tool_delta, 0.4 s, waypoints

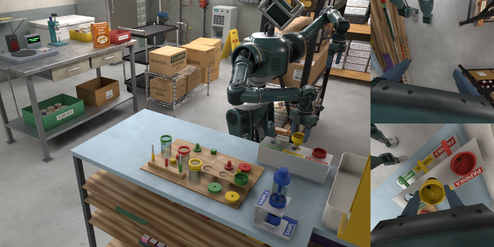R 523 698 1203, -2 100 -2, 57 -1 -82, 58. L 845 510 1706, 0 100 0, 74 0 67, 110. Base. Camera 861, 1 47 88, 100 -1 0

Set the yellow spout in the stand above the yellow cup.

R500500510500502500497 L500501499500500501500 B501500500
